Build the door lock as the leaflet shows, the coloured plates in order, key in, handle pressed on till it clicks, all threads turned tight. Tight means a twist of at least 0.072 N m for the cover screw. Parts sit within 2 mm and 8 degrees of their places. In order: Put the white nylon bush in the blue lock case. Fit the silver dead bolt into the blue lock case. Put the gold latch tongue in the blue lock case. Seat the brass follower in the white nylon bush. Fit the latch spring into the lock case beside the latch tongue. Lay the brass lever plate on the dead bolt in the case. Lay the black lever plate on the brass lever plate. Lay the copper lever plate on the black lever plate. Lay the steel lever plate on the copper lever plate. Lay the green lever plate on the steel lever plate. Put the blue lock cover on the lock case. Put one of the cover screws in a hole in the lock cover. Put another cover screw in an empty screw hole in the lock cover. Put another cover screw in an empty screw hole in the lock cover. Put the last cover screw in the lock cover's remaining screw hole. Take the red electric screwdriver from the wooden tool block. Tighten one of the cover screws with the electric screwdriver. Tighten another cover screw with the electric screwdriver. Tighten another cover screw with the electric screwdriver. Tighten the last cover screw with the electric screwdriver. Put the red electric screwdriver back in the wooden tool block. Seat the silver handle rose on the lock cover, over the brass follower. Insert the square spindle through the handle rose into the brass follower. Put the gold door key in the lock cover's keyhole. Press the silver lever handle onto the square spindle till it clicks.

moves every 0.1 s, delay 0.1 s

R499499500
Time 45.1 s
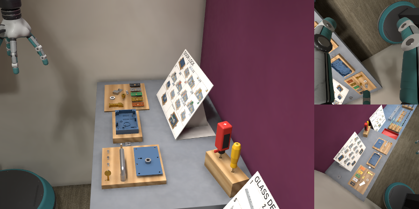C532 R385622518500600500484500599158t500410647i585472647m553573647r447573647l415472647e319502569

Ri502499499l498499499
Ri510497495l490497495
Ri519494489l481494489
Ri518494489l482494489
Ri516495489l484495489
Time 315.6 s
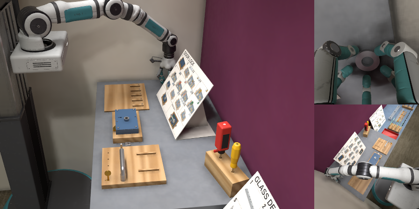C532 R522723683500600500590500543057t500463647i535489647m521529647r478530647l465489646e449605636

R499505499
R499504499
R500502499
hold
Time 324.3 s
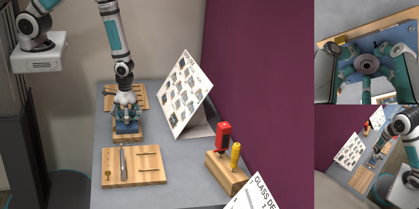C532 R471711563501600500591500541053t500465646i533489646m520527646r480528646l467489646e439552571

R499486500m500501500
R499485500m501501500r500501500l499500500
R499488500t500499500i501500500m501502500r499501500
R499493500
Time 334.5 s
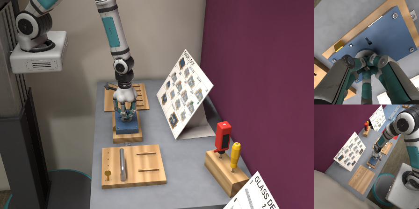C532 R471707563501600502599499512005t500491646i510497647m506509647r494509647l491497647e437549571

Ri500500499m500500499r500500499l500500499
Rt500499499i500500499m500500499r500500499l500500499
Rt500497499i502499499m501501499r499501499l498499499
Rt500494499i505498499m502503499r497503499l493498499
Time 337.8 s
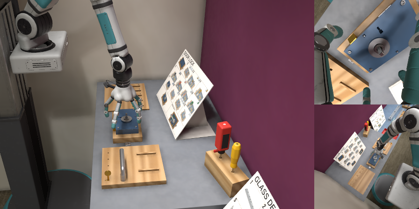C532 R470701553501600502600499499137t500425647i613464629m545562647r455562647l388464629e431545566

R497500479499509500500t500505500m493491500r507491500
R497500480500509500500t500506500m493491500r507491500
R497500481500510500500t500507500m493491500r507491500
R498499481500510500500t500508500m493491500r507491500
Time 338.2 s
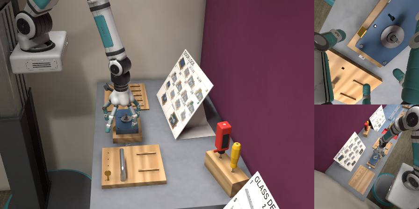C532 R469701544501600501599499485114t500431647i613464629m537551647r463551647l388464629e430546562

R498499482500510500500t500508500m493491500r507491500
R497500482500509500500t500508500m493490500r507490500
R497500482499509500500t500508500m493490500r507490500
R497499483499510500500t500509500m493490500r507490500
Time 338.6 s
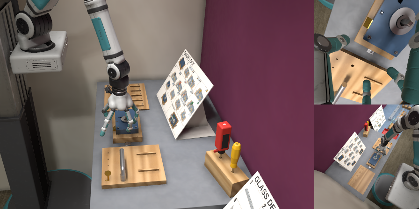C532 R468702536501600502596500470090t500441647i613464629m529541647r471541647l388464629e429547557

R497499483500510500500t500509500m493490500r507490500
R497500483500509500500t500510500m493491500r507490500
R498500483500509500500t500511500m493491500r507490500
R498500484500510501500t500511500m493490500r507491500
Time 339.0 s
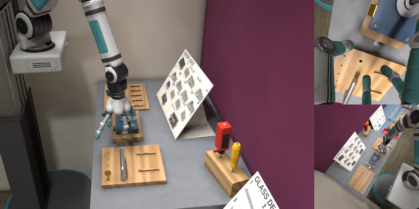C532 R467702529501600501590500457063t500453647i613464629m521529647r479529647l388464629e428548553

R497500484500510501500t500511500m493490500r507491500
R498500484499510500500t500511500r504495500
R497500484499510500500t500511500m496495499r504495499
R497500484500509500500t500511500m497496499r503496499
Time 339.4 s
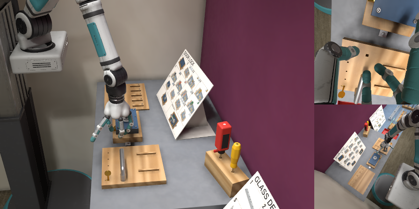C532 R466702522500600501583500444037t500467647i613464629m513518647r487519647l388464629e427550550

R497500484500509500500t500511500
R497500484500510500500t500502499m498497499r502497499
R498500484499510500500t500506496i498500502m496494497r504494497l501500502
R498500483499510500500t500503500i500500499m500500501r500499500l499500500
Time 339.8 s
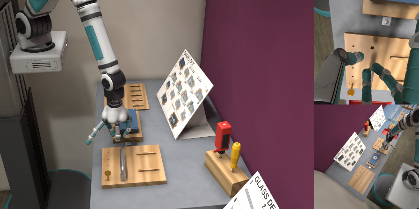C532 R465702515500600501574501433022t500479647i613464629m510515646r489515646l388464629e426551546

R497500484500509500500t500504499i499500500m499499499r501499499l501500501
R497500484500509500500t500507497i497501502m497496497r503496497l505502504
R497500483500510500500t500499501i502500499m501502501r499502502l500500499
R498500483499510500500t500499501i502500499m501501501r499501501l498499499
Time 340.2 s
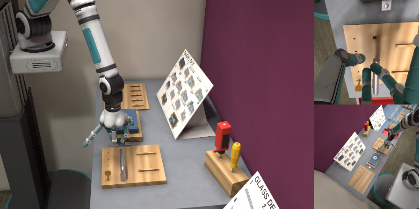C532 R464703508500600501564501423014t500484644i611464630m508512645r492512644l389464631e425553543

R498500483499510500500t500503499i498501502m498498499r501498499l501500501
R497500483500509500500t500499501i500499500m502502501r498502501l498499499
R497500483500509500500i501499499
R497500482500510500500i502499498r498503502
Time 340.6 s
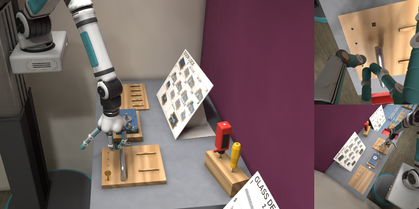C532 R464703500500600500552500415013t500485644i611464631m508511645r492511645l389464631e424555539

R498500482500510500500
R498500481499510500500
R497500481499510500500
R497500480500509500500
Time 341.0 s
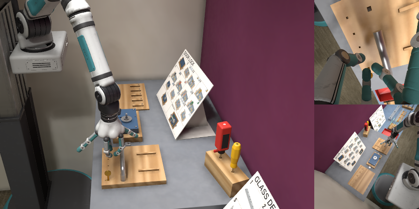C532 R463704492500600500539500408020t500482646i613463629m510514646r490514646l387463629e423558535

R497501479500509500500
R497501480499509500500
R497501481499508500500
R497502483500507499500
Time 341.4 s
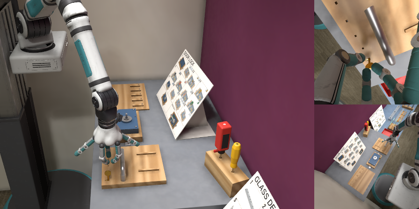C532 R462704483500600500526500404020t500482646i613463629m511514646r490514647l387463629e422561531

R498503485500506499500
R498505490500504500500
R498506494
R499504498499501500500
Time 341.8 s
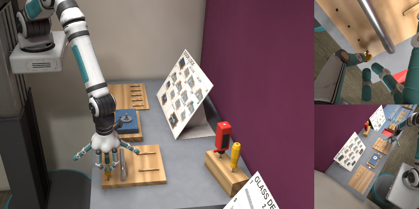C532 R461706476500600500518500402020t500482646i613463629m511514646r490514647l387463629e421565528

hold
hold
hold
R499499501
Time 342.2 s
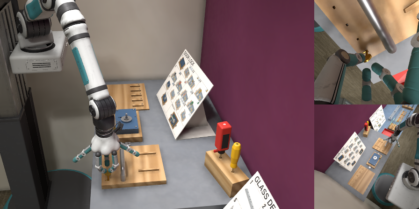C532 R461708476500600500517500401020t500482646i613463629m511514646r490514647l387463629e422566527

hold
R499498502
hold
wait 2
R499507500500502500500
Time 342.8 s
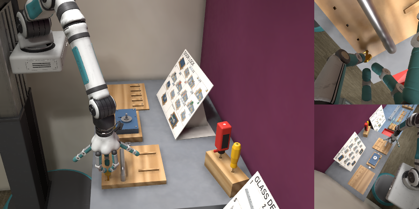C532 R461707476500600500517500401020t500482646i613463629m511514646r490514647l387463629e422565527

R499515499500505500500
R499516499
R499511500
R499505501
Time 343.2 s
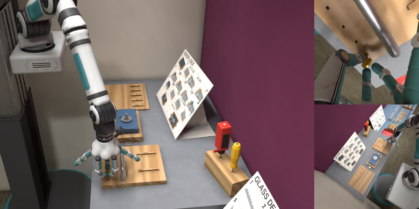C532 R461713475500600500513500401020t500482646i613463629m511514646r490514647l387463629e423569525

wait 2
Rt500501500m499499500r501499500
Rt500504500m497496500r503496500
hold
Rt500504500m497496500r503496500
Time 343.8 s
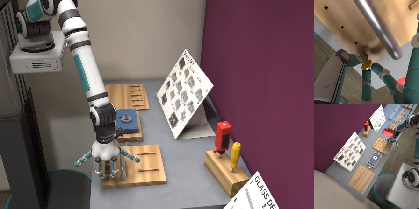C532 R461714476500600500513500401017t500483646i613463629m510513647r490513647l387463629e423570525

Rt500504500m497496500r503496500
Rt500504500m497496500r503496500
Rt500504500m497496499r504495499
Rt500505500m495494501r505494501
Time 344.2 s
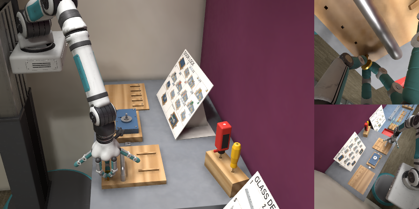C532 R461714476500600500513500401007t500489646i613463629m507509647r493509647l387463629e423570525

Rt500499500m495494502r505495502
Rt500505496i498501501m495495495r505495495l501501501
Rt500511493i495502505m492491490r508491490l504502504
Rt500516490i494502505m490489487r510489487l506502505
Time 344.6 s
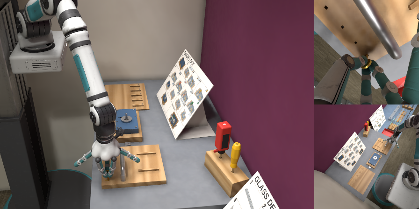C532 R461714475500600500513500401003t500489647i612463630m506506650r494506650l387463629e423570525

Rt500514491i494502505l506502505
Rt500513492i494502505m490488490r510487490l506502505
Rt500512493i494502505m490487490l506502505
Ri494502504l506502505
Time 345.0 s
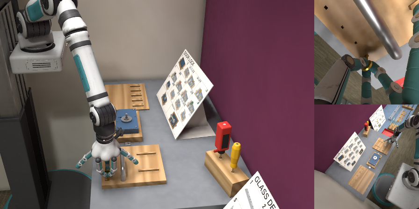C532 R461714476500600500513500401001t500492645i605466635m506507647r494507647l394466635e423570525

Ri494502504l506502504
Ri495502504
Ri494502504
R499496501i496501502l504501502
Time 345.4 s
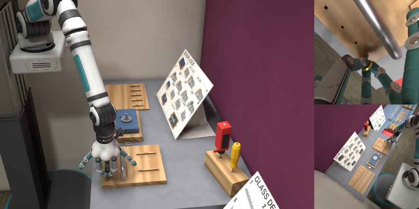C532 R461714476500600500513500401001t500492645i599468640m506507647r494507647l401468640e423570525

R499492501i500500499l505501503
R499487501i499500500l505502503
R499481501i497501502l504501502
R499473503i495502503
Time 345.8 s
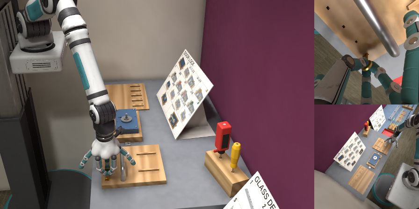C532 R461711476500600500513500401001t500492645i595469642m506507647r494507647l406469643e422568526

R499467507
R500468522i499500500m489487490l502501501
R499474539501500500500i499500500l502501501
R499484550
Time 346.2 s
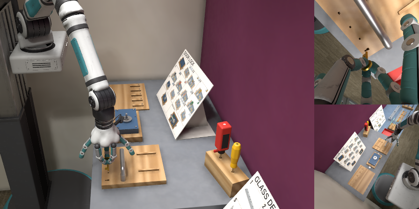C532 R461699480500600499513499401001t500492645i591471645m506507647r494507647l408470644e420559532

R500493554i498501501r511487490l502501501
R500499555
R500500555
R499499555501501500500
